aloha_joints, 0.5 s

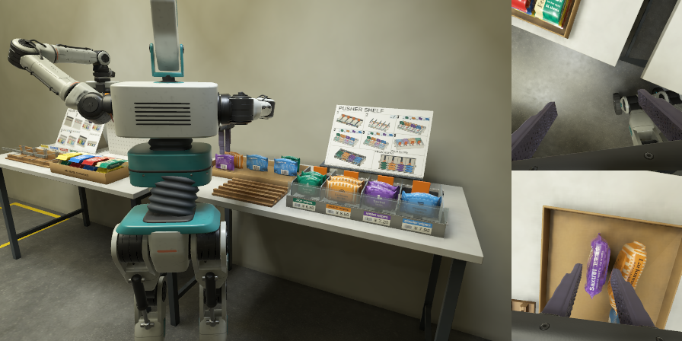R joints 84 25 -82 65 -97 92 -20, 580 -178 106, 0 0 -100, 86 -51 0, 46. L joints -23 126 35 107 123 -87 34, 396 332 292, 0 0 -100, 0 -100 0, 128. Torso joints 361. Base. Camera -1118 -205 531, 95 -8 -30, -7 -100 2
[-0.394, 2.192, 0.610, 1.874, 2.150, -1.520, 0.597, 1.00, 1.462, 0.436, -1.439, 1.139, -1.694, 1.611, -0.343, 0.36, 0.361, 0.000, 0.000, 0.000]

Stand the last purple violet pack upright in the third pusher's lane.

[-0.393, 2.191, 0.610, 1.875, 2.150, -1.520, 0.598, 1.00, 1.395, 0.429, -1.463, 1.121, -1.727, 1.535, -0.352, 0.36, 0.361, 0.000, 0.000, 0.000]
